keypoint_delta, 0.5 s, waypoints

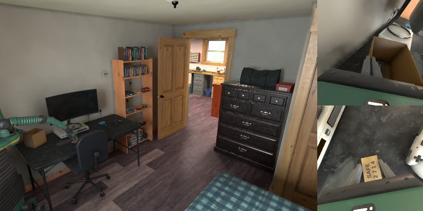R -1051 1168 2145, 13 87 48, 96 0 -27, 54. L -1584 1023 2049, 24 56 79, 96 0 -30, 4. Base. Camera 1185, 0 31 95, 100 -1 0

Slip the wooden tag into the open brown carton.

R500447500507500498492500503 L500500501496501500505501498
